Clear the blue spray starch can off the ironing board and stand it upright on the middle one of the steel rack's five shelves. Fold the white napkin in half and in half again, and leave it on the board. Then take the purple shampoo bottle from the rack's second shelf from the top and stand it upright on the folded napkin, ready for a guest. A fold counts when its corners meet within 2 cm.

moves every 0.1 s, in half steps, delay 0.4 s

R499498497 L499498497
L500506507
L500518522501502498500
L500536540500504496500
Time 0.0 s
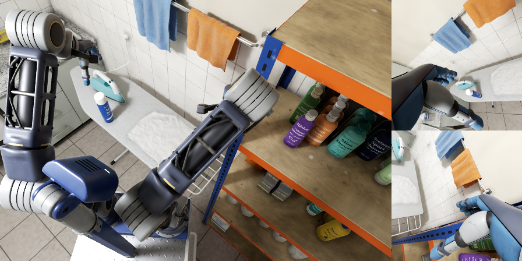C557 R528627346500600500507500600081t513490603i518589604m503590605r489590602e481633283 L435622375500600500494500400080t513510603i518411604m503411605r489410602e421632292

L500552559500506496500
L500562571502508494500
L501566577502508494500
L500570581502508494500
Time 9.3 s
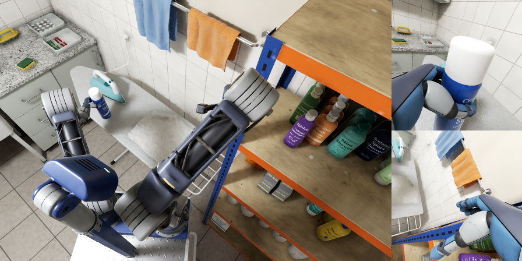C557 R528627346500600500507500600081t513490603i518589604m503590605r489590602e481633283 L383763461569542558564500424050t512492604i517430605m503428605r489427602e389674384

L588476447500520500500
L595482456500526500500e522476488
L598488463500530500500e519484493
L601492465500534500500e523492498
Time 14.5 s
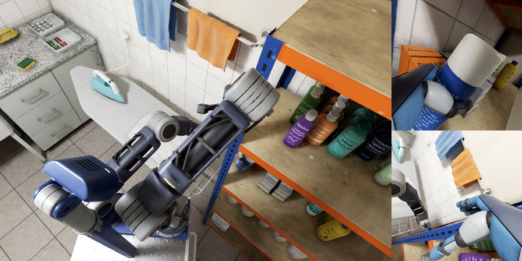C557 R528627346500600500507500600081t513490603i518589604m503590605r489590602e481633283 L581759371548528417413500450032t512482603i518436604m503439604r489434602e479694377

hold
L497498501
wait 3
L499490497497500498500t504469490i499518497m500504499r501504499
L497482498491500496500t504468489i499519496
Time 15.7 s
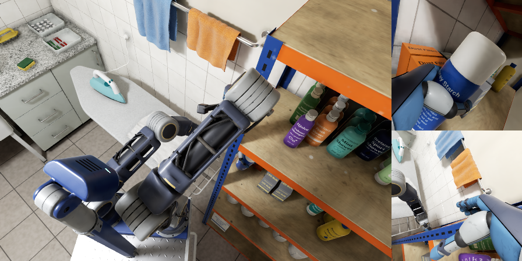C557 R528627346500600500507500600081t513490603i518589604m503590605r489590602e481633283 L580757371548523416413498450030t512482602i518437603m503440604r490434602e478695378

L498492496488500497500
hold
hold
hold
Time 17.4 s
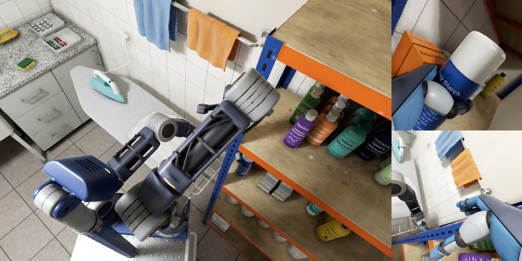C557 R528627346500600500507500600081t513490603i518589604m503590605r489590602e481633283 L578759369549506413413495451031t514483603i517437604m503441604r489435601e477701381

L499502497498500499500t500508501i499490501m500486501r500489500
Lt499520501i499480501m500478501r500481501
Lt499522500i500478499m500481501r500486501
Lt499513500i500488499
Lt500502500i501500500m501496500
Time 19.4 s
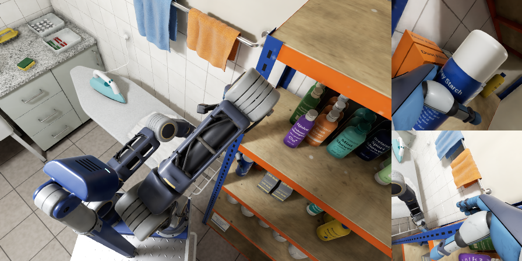C557 R528627346500600500507500600081t513490603i518589604m503590605r489590602e481633283 L578759369549505413413495451074t513504605i517417605m504416605r489415602e477702381

R480526509500486500500t500502501i500498501m500498500r500498500 L474488529t500502500
R469546518500476500500m500497500 L459482550
R459560526500468500500t500503501i500497501m500496500r500497500 L446478565r501500500
R453568529500464500500 L437476572501498503500e462472518
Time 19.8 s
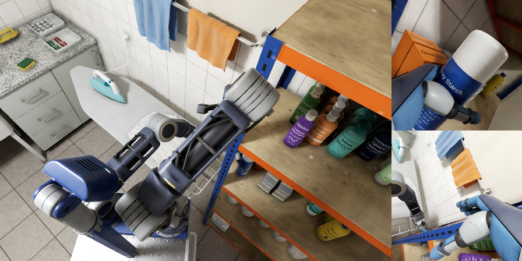C557 R528628347500600500507500600081t513490603i518588604m503590605r489590602e481633283 L578759369549505413413495451075t513504604i518416605m504416605r489415602e477702381

R453568529500462500500t500503500i500497500m500497500r500496500 L431478570502496504500t500498500i500502500r500503500
R454566527502462501500t500509502i500497501 L420482558507490507500t500491501i500506501m500503500
R457566527502462501500t500503500i500497500m500497500r500497500 L407488545511482512500t500495500i500505500m500505500r500504500
R457564527501462498500t500508501i500496501 L407492523515476517500t500496500i500504500m500505500r500504500
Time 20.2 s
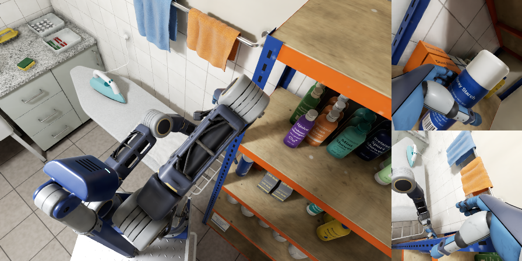C557 R521639352500600499486501599080t513493604i518585605m503586605r490586602e480636277 L568755382549505413413495450077t513506604i518416605m504416605r489415602e469697386

R458562528501462498500t500518501i500490501m500495500r500497500 L411498509516474520500t500497500m500502500r500506500
R459562526500462500500t500501500i500501500m500499500 L415500500516474520500t501482500i500509501m500505500r500506500e456422476
R460562525500462500500t500510500i500495500m500495500r500497500 L416502498518472521500t500496500i500505500m500505500
R460560525502462501500t500492498i500502498m500498500 L417504496518474521500t500498499m500505500r500504500
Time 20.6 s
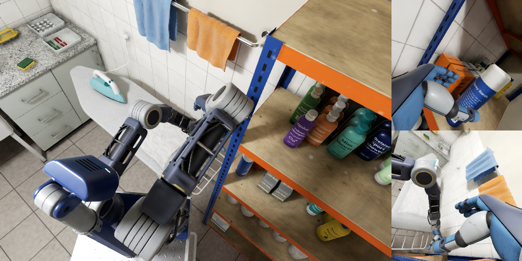C557 R511654359500600500459500591071t513499605i518581606m503583605r490583602e483637274 L551753394558514419420492441066t513500605i518421606m504420605r489419602e456684388

R460558525502462501500t500495499m500497500r500497500 L411506498518476524500t499499499i500502499m500505500r500505500
R460558525500462500500i500501499 L405508503520478525500i500504500m500505500
R460558525500462500500t500506500i500498501m500496500r500497500 L399510509523480524500t500496500i500505500m500505500r500505500
R460558525500462500500t500501499i500497500m500498500 L398514515523486524500t500496500i500505500m500505500r500505500
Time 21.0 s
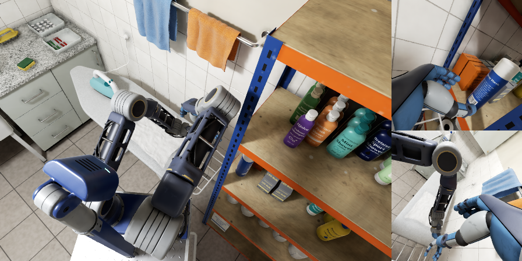C557 R502668365500600500434500575056t513509606i518576607m503578605r490580602e488635276 L532754395569533436435489424051t513491605i518428606m504425605r490425602e447667382

R462558526500464500500t500510500i500493500m500497500r500496500 L396516521523492524500t500496500i500505500m500505500r500505500
R460558525500464500500t500499499i500499499r500497500 L396518526523498524500m500505500r500504500
R460558525500462500500t500509500i500497500m500496500r500497500 L399520528522502526500t501492499i500505499m500502499r500503500
R460558525500462500500t500498500i500499500r500498500 L401522532522504526500t500499500i500501500m500502500
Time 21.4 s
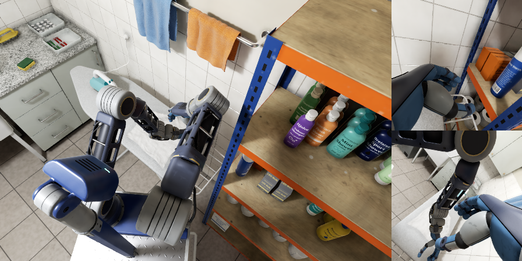C557 R494681371500600500415500553057t513506605i518576606m503575605r490576602e493633284 L511757397571554454450492414044t513488604i518432605m504431605r490431602e441657374

R460560525502462501500t500499500i500497500m500497500r500497500 L401524536522508526500t501490498i500506499m500503499
R460562525502462501500 L402524537522512526500t500502500i500499500m500499500
R459562526500462500500i501500500m499500500r500496500 L405524541520514525500t500503501m500500501
R461566527500462500500t501509499i500496500m500498500 L406526542520516525500
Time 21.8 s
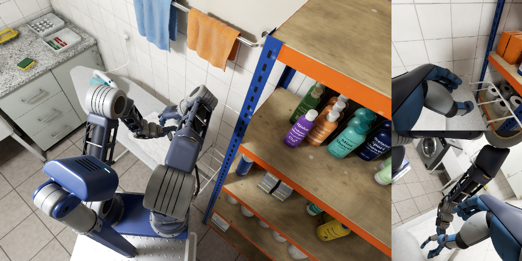C557 R485694377500600499404500527048t513511605i518572605m504572605r490573602e493630298 L489762404559573466453497412033t513482604i518438605m504436605r490436602e435653372

R462568526500462500500t500504500m500496500r500497500 L405526541520516525500
R463572524501462498500t501512498i499492499m500495499 L405526541520516525500
R463576524503462499500t499500500i500497500m500496500r500497500 L405526541520514525500
R469582523502462501500t500507499i500496500m500498500 L405526541520514525500
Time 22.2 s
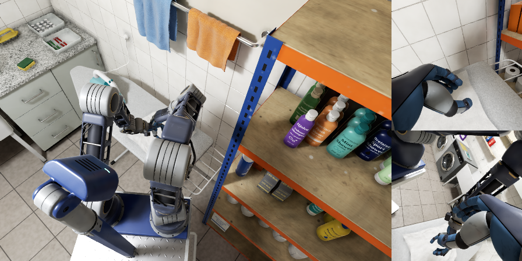C557 R477708383500600499400500499049t513509605i518570605m503570605r490569602e489630316 L467768413542587474445501416033t513483604i518438605m504436605r490436602e430655375

R473586520500462500500t499497501i500501501m500500501r500497500 L407526540520516525500
R478594516500462500500t500503500i500498500m500499500 L407530540520514525500
R484600511500464500500t500498501i500499500m500499500r500498500 L412536536519514522500
R497606505500466500500t500498500i500499500m500498500 L432550528515510517500
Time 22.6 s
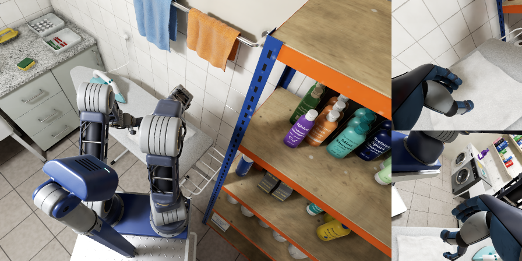C557 R469725389500600500405500470035t513517604i517564605m503565605r490566602e483634336 L445775423522596484435502424034t513484605i518437605m504437606r490436602e425659379

R508606498502468501500m500498500 L458564518510506511500
R517606492502470501500 L478560508506504506500
R523604486500472500500 L493542500
R526604486501474498500e515562569 L501520498
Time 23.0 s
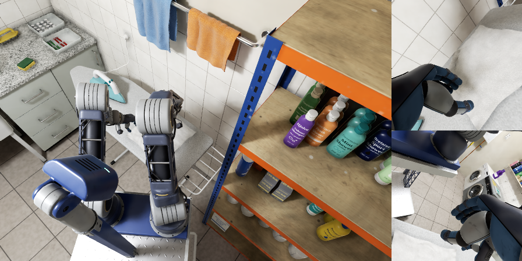C557 R465746393500600499417500445033t513518604i517562605m503564605r490564602e478643356 L425783432504600497427501432034t513484605i518437605m504437606r490436602e419666386

R523602486501476498500e538564567 L501506498
R515596491500484500500e551564561
R509586494502490501500e554564553
R505566496e546554539
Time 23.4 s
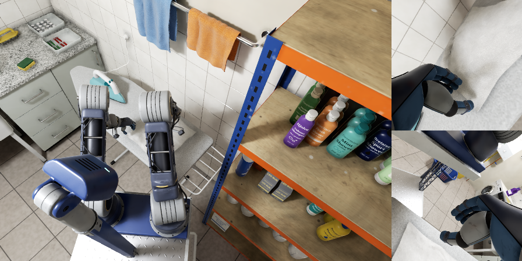C557 R468770391500600499431499427034t512516604i517562606m503563605r490563602e479656372 L421794434500600500425500433034t513484605i518437605m504437606r490436602e418674391

R502544497e531538525
R499522497e517522514
hold
hold
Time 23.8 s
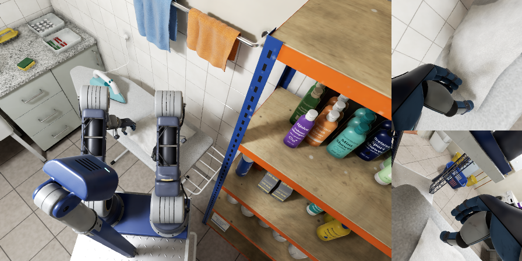C557 R471790390500600500440500420034t512516604i517562606m503563605r490563602e489670384 L421794434500600500425500433034t513484605i518437605m504437606r490436602e418674391

R501498498
hold
hold
hold
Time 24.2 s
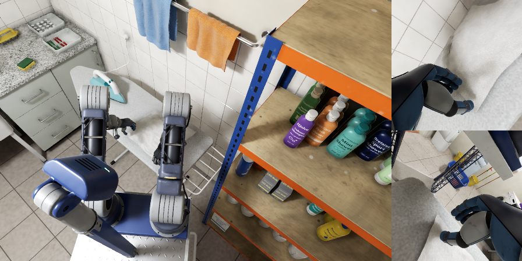C557 R472795390500600500440500420034t512516604i517562606m503563605r490563602e492672385 L421794434500600500425500433034t513484605i518437605m504437606r490436602e418674391

R499496497
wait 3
R497514498e509516508 L498514499
R491530499e515532517 L498532499
R489540498e522542521 L498542499
R491542499e522544521 L498542499
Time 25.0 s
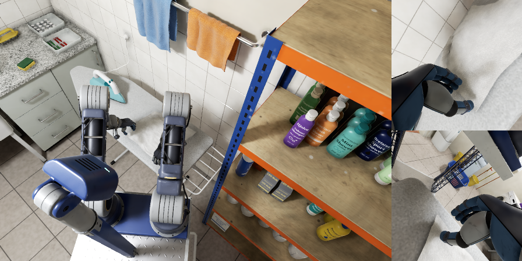C557 R472795390500600500440500420034t512516604i517562606m503563605r490563602e492672385 L421794434500600500425500433034t513484605i518437605m504437606r490436602e418674391

R495538497e520538517 L498536499
R498528499e513530513 L498526499
R499514497e507518507 L499514497
Ri500501500 Lm499499500
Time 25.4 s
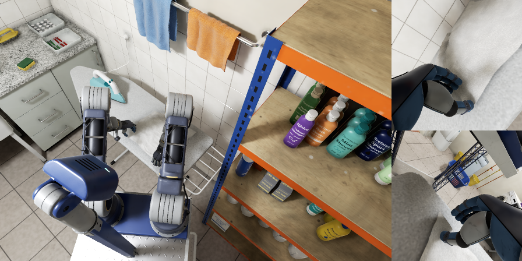C557 R470801390500600500440500420034t512516604i517562606m503563605r490563602e496680389 L421802434500600500425500433034t513484605i518437605m504437606r490436602e417681394

R500512500 Lt499499500
Rm500501500
Rt500501501
R501510498 L498510496i500500501
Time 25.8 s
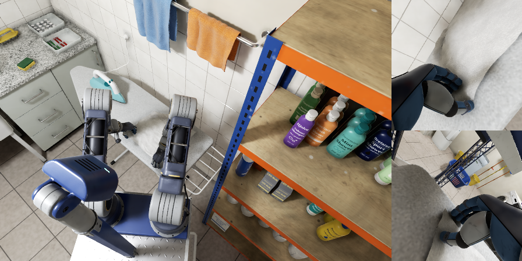C557 R469805389500600500440500420035t513515604i517562605m503562605r490563602e498682390 L421805435500600501425501433034t513485604i518437605m504438605r490437602e417683396

R501508498t500501501e508510503 L498506496
R501506498t500505500i500496500m500496500r500495500e512510503 Lt499495500i500504500m500504500r500505500
Li500505500
Rt500505500m500495500r500495500 Lm500504500r500506500
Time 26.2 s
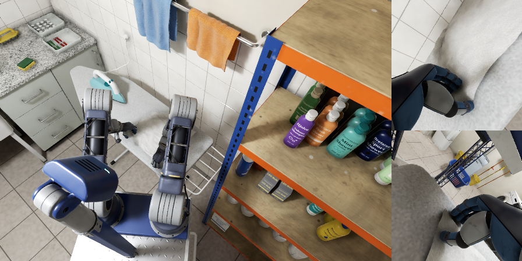C557 R469805390500600500440500420034t513516604i518563605m503563605r490563602e498682390 L421805435500600500425500433035t513485604i517437605m503438605r490437602e417683395

Rt500501500i500495500m500496500r500495500 L499506497t499495500i500505500m500504501r500506500
Ri500495500m500496500r500495500 Lt499494500i500506500m500504501r500506500
Ri500499500m500496500r500495500 L499506494i500506500m500505500r500506500
Rt500501500m500496500r500495500 Lt500493500i500507500m500506500r500506500
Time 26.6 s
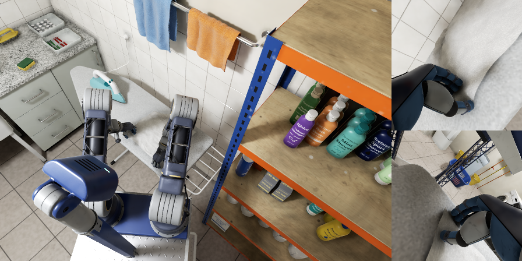C557 R469805390500600500440500420031t513517605i518562605m503559605r490558602e499682390 L421805435501600500425501433031t513484605i518439606m503441605r490442602e417683395

Ri500501500m500496500r500495500 Lt500493500i500508500m500506500r500506500
Rm500495500r500495500 Lt500493499i500503499m500505500r500506500
R499506497m500495500r500495500 Lt500493500m500506500r500506500
Rm500495500r500495500 Lt500494500i500502499m500506500r500506500
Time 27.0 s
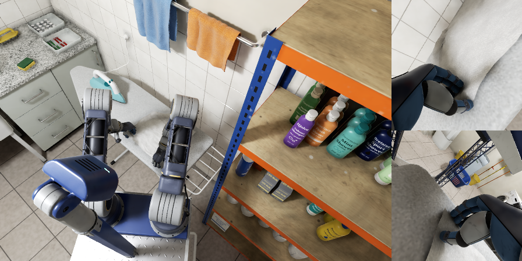C557 R469805390500600500440500420029t513516605i518560605m503554605r490552602e499682390 L421805435501600501425501433024t513481605i518442606m503447605r490449603e417683395

Rm500495500r500495500 Lt500494500m500506500r500506499
Rm500495500r500495500 Lt500493500m500506500r500505499
Rm500495500r500495500 Lt500492500m500506500
Rm500495500r500495500 Lt500491499m500506499r500502500
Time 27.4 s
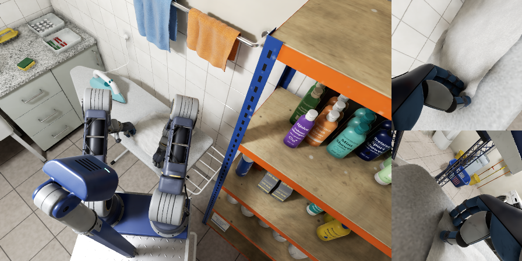C557 R469805390500600500440500420026t513516605i518561605m503548605r490546602e499682390 L421805435501600501426501433012t513473605i518445605m503453606r489456603e417683395

Rm500495500 Lt500489499
Rt500509499i500497500m500499499r500505499 Lt500489498i500502500m500502499r500498500
Rt501522495i500490498m500496498 Lt501480493i500509498m501505498r500498500
Rt503534488i499483495m501493495 Lt503466485i499517494m501509495r500500501
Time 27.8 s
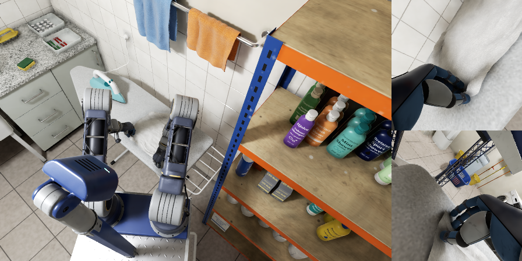C557 R469805390500600500440500420023t513516605i518560605m503542605r490540603e499682390 L420805434500600500425500433005t513471606i518445606m503459606r489461602e417683395

Rt504532486i499480494m501491495r500501500 Lt504459478i499519492m502512493r500501500
Rm501491495r500498501 Lt503463480
Rt501519491m500490496
Ri500489496m501490496r500497500 Lm502510494
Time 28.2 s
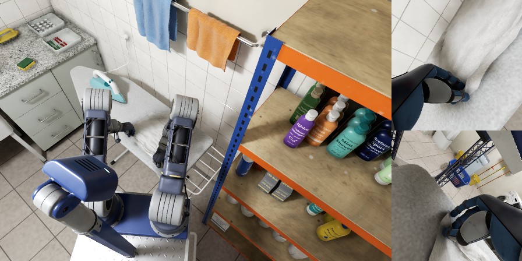C557 R469805390500600500440500420000t514533601i517552604m504539604r490544602e499683390 L420805435500600500425500433000t515464605i517452604m504460606r489460602e417683395

Rt501520490i500488496r500497500
Rt501521489i500486495r500497500
Rt501523487i499485494r500497500 L499504497t504464478i501518492m502510494
R501500498e507504500 L499502497m502511494
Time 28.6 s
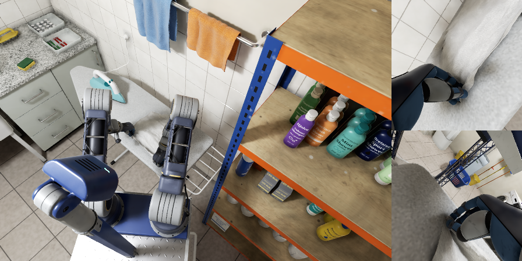C557 R469805390500600500440500420000t516537601i517549603m503537604r490543603e499683390 L421805434500600500425501433000t514462605i515450604m503462605r489461602e417683395

Rt501524486i499484493m501491494e510504499 L499500497
hold
Rt501524486 Lm501504497
Ri493486493
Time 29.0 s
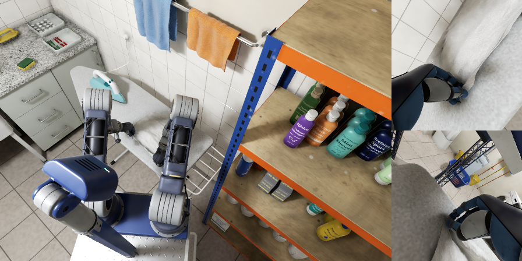C557 R469805390500600500440500420000t516537601i517548604m503537604r490539602e500683390 L421805435500600500425501433000t516460605i519450605m504465604r489461602e417683395

Ri492487494
Ri494485493 Lm500502499
Ri499483492
R500500496t502523486i501482492 Lt503468479i496521491
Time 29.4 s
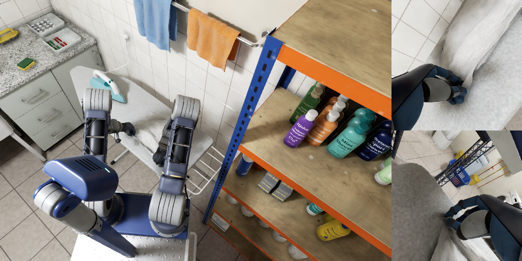C557 R469805390500600500440500420000t516538601i522547604m504536604r490538602e500683390 L421805434501600500425501433000t515458604i521449605m505470601r489461602e417683395

R500498496 L499498497m500503498
R502496497 L498496499
Rt502523486
L498496499i498522490
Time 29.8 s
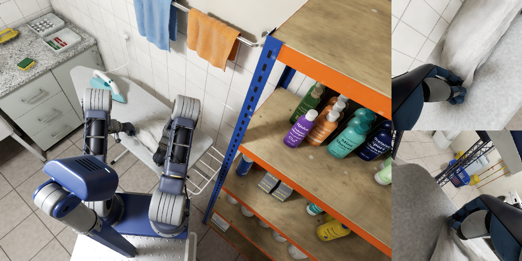C557 R469805390500600500440500420000t515539601i513549604m504536604r490538602e500683390 L421805434501600500425501433000t515457604i520448605m504469601r489461602e417683395

Ri503481491
Rm501492495
R499498497
hold
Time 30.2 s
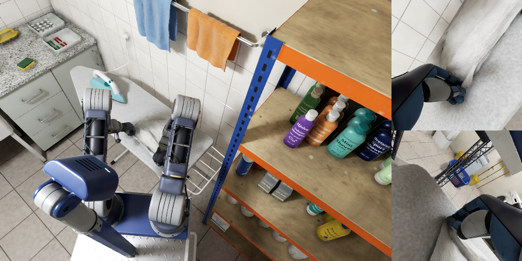C557 R469805390500600500440500420000t516540601i513550605m504535603r490538602e500682390 L421805434501600500425501433000t514457603i519448606m504469601r489461602e417683395

R499494497 L498494499
R502482497 L498482499
R500468493 L497468493
R495456482 L493454481500498500500
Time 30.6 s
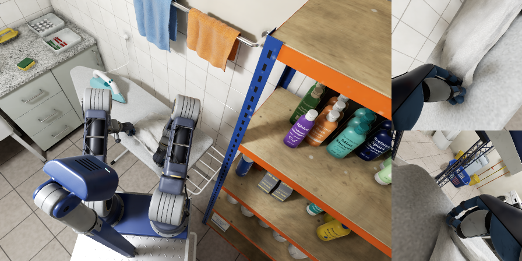C557 R469805390500600500440500420000t520540600i521550605m504534603r490538602e500682390 L421805434500600500425500433000t515457603i519448605m504469601r489461602e417683395

R489446469 L488444471
R485440460 L484440461500498500500
R483440456 L481438455500496500500
R481440455 L480438454
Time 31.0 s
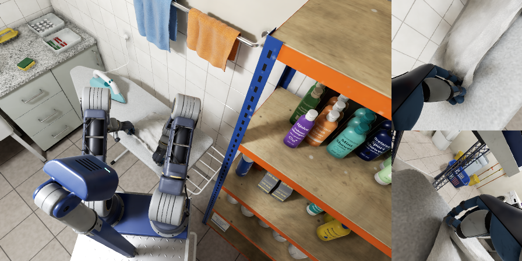C557 R469799388500600500440500420000t520540600i521550605m504534603r490538602e500677387 L420799433500600500426500433000t515457603i519448605m504469601r489461602e417677392

R484438454e487444458 L481438455500498500500
R484438454 L481436455500498500500
R490444463 L489442465500496500500
R510462492 L510462495500494500500
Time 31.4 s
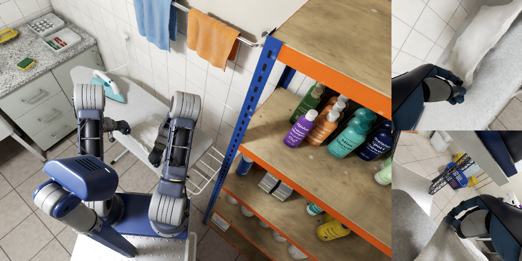C557 R465786380500600500440500420000t519540600i521550605m504534603r490538602e499665379 L417786424500600500427501431000t515457603i519448605m504469601r489461602e416665384

R527482517 L528482520497492501500
R529500528 L528496530497494501500
R523508524 L522502526500496500500
R513506513 L510502514
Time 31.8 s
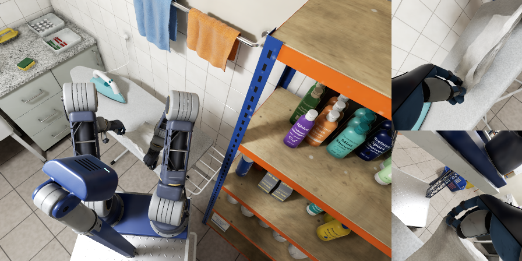C557 R464775374500600500440500420000t520540600i521550605m504534603r490538602e498654370 L415775418500600501429501429000t515457603i519448605m504469601r489461602e416655375

hold
L499500497
hold
R503498499 L500496500
